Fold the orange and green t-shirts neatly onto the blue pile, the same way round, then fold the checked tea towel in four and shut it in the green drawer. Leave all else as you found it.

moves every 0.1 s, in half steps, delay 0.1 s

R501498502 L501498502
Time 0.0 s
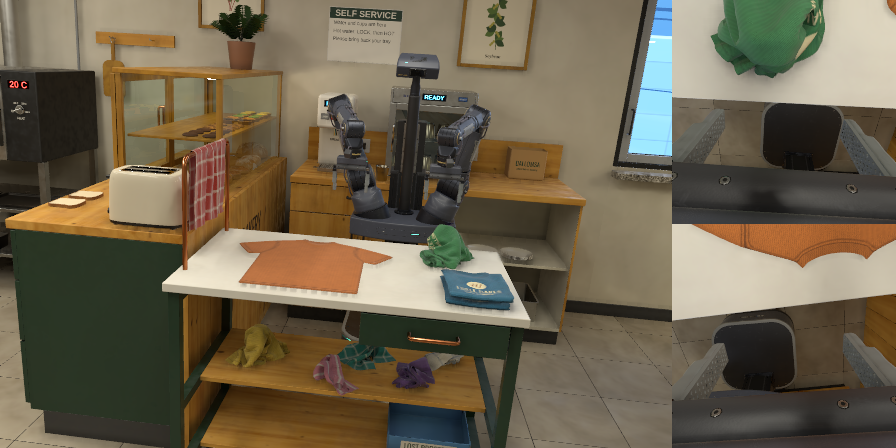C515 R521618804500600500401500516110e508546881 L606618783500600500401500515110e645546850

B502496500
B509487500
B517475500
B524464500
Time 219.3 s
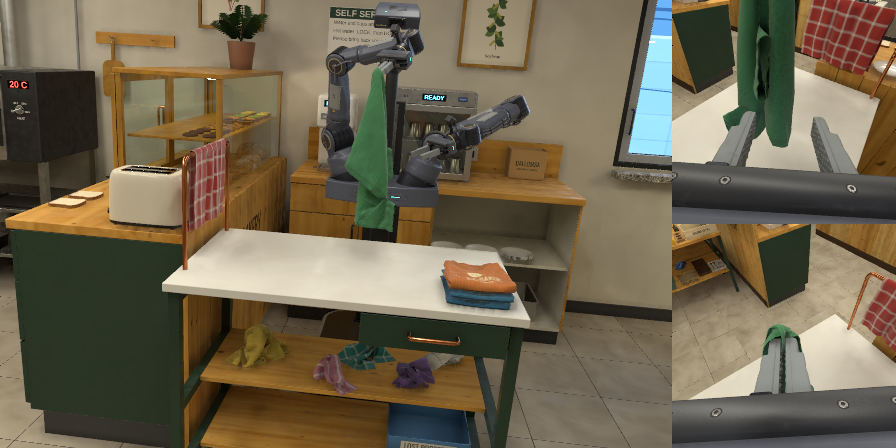C515 R534508745444548432423499563003e505500831 L575576767413532462460500592052e679534842

R498502501498522501500 L490488505
R496502499498522499500 L490488505499500502497
R498500499498522499500 L490486507
R498500501498522499500e545512488 L491488508
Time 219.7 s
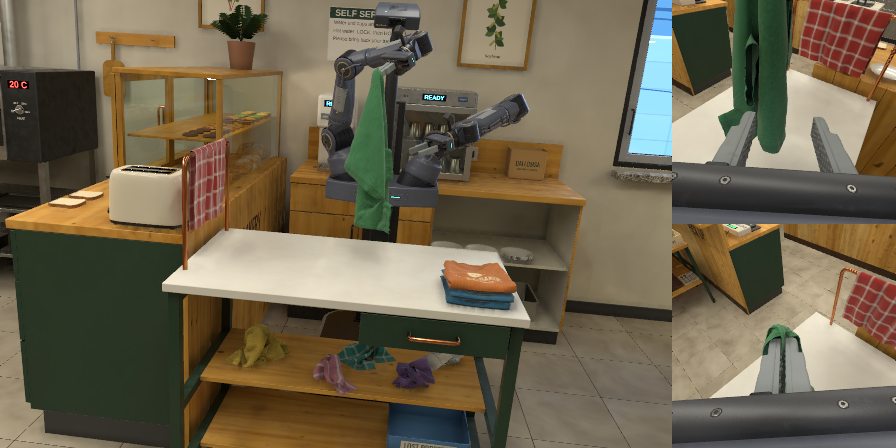C515 R533509744433547443435500576003e513502826 L573573768413531462460500592052e678533842

L494492507
R497498503499504502500
R497498503
R497500503500500500500
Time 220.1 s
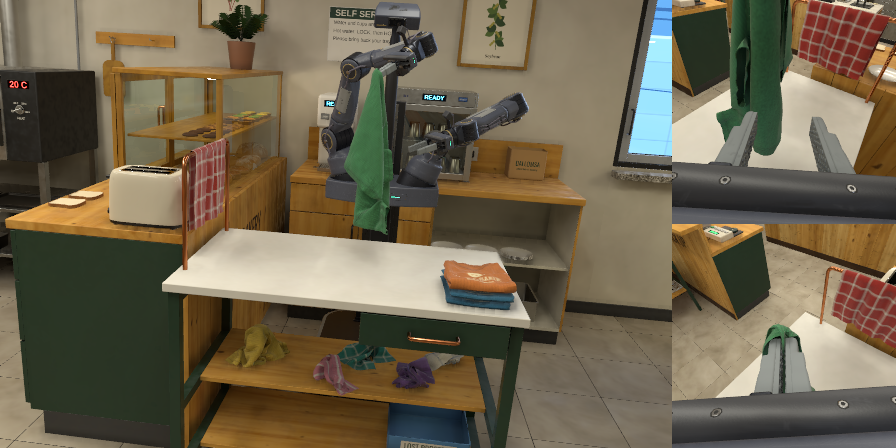C515 R533509744428546448441500581003e519504825 L572572768413531462460500592049e678532842

hold
R497498503
hold
hold
hold
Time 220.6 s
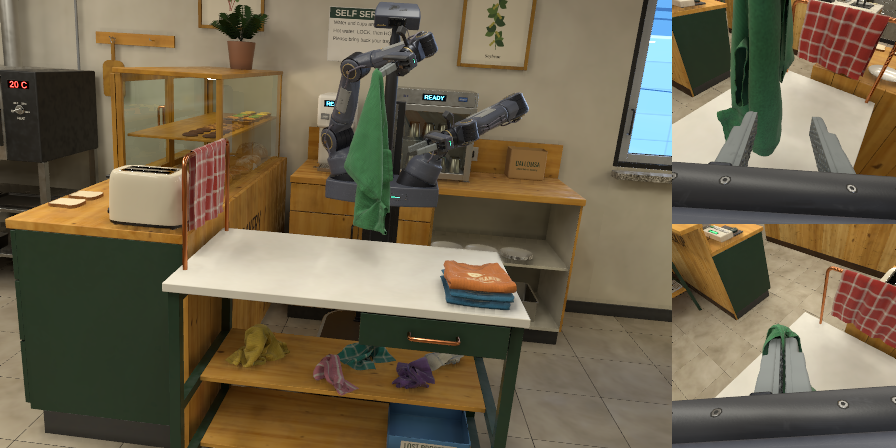C515 R533509744428547448441500581003e519504825 L572572768413531462460500592049e678532842

hold
hold
R498498501
R496498501
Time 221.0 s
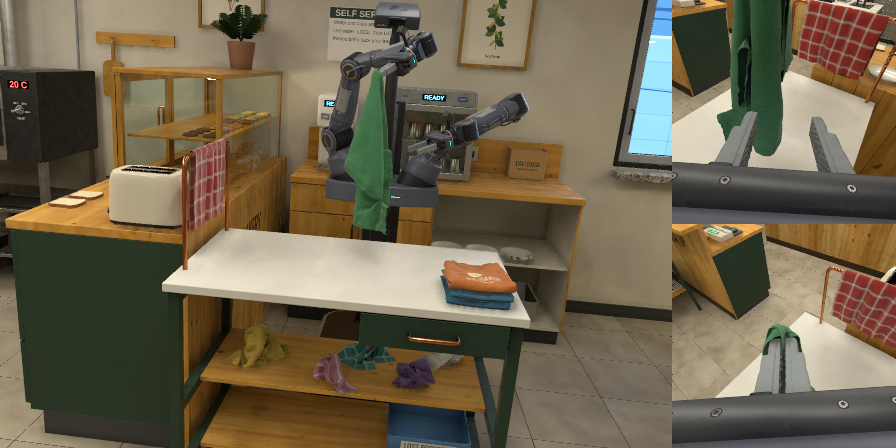C515 R533509744428547448441500581003e519504825 L572572768413531462460500592049e678532842

hold
hold
hold
hold
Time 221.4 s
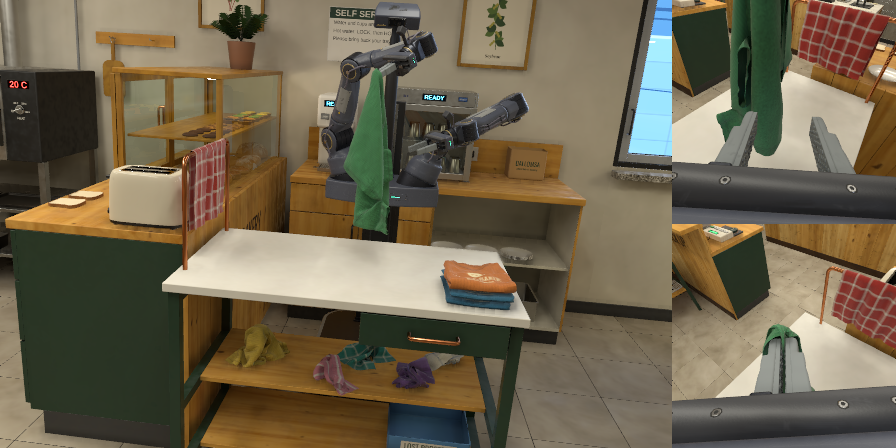C515 R533509744428547448441500581003e519504825 L572572768413531462460500592049e678532842

hold
hold
hold
hold
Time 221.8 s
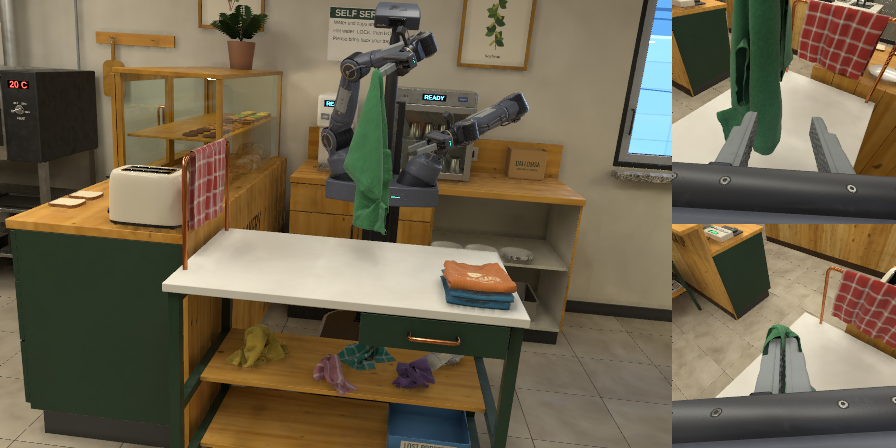C515 R533509744428547448441500581003e519504825 L572572768413531462460500592049e678532842

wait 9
L499498502
L502496499499496498500
L510492493496490493500
L516488488495486490500
L521484483493482488500e481470530
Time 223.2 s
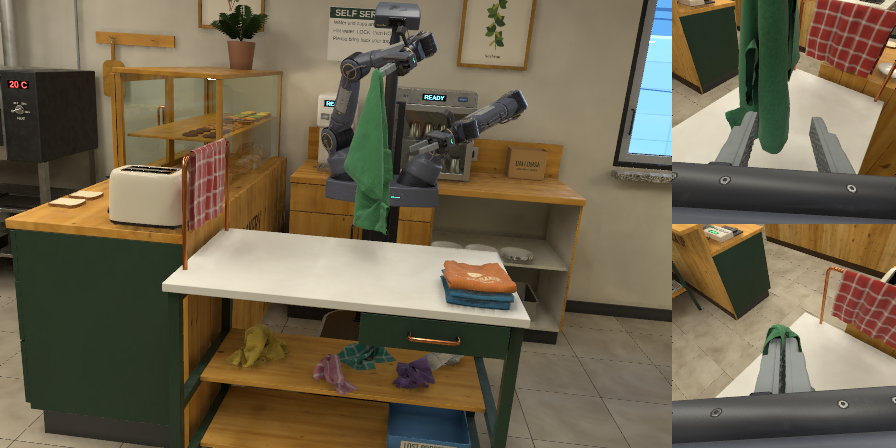C515 R533509744428547448441500581003e519504825 L574571767416533458456503590049e677530844

L527480479492476485500e475462536
L527476479490472485500e466454540
L523474478487470482500e453446539
L517474478487472482500e444444534
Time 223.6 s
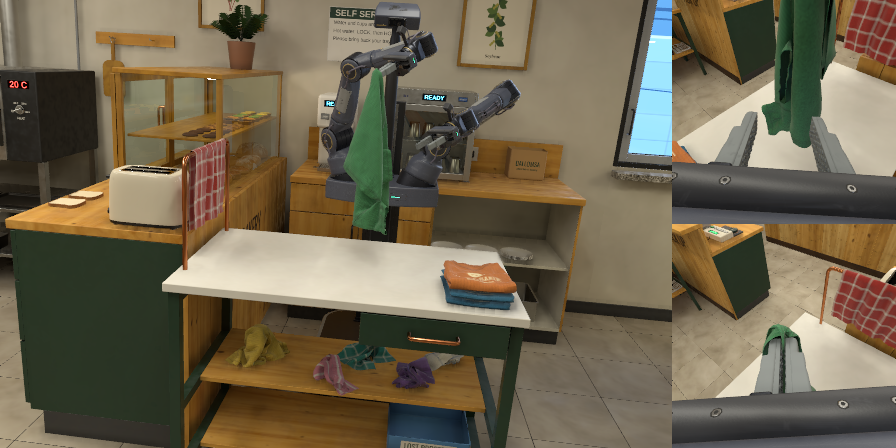C515 R533509744428547448441500581003e519504825 L580566762429538441441514580049e671521852

L510474478486472483500e436440527
L499476481485476487500
L484484485484482489500
L468496489488486492500e418448489
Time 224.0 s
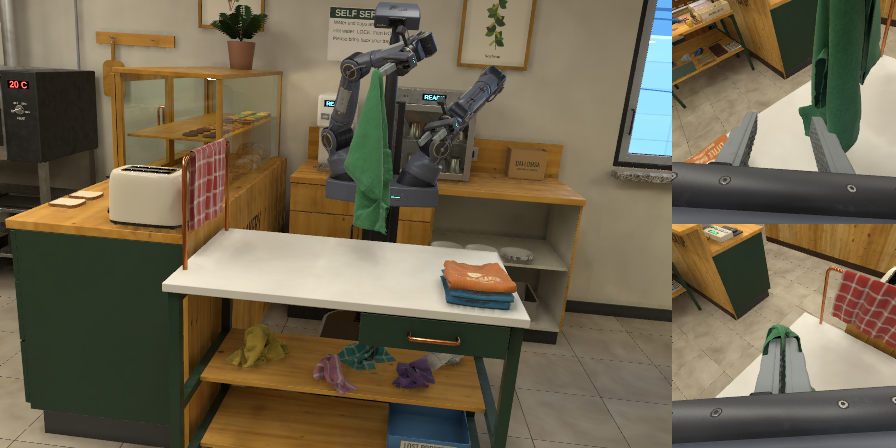C515 R533509744428547448441500581003e519504825 L581561756448538423429531563049e653505858

L454508493491492495500e417452478
L444520499496500501500e423462463
L436532506501506504500
L432542514505510510500
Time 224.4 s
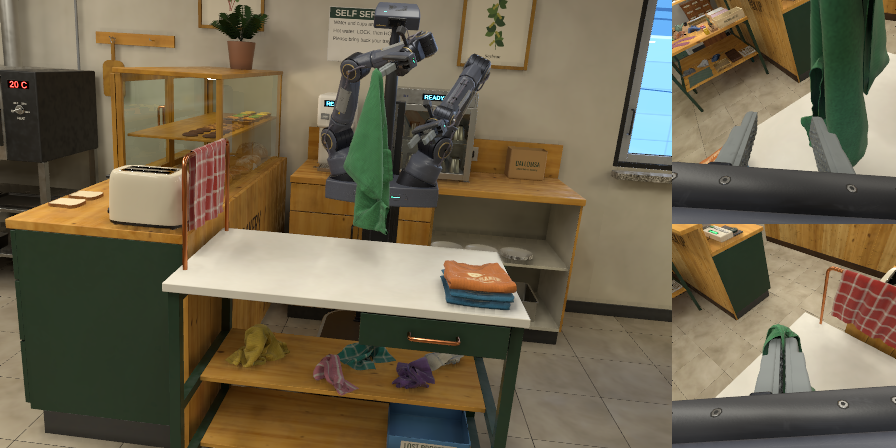C515 R533509744428547448441500581003e519504825 L571565755450535421428534561049e640498854

L429544521508512515500e449488439
L432548526514514517500e462496435
L439548530517514520500e471502433
L443540533517514520500e475506441
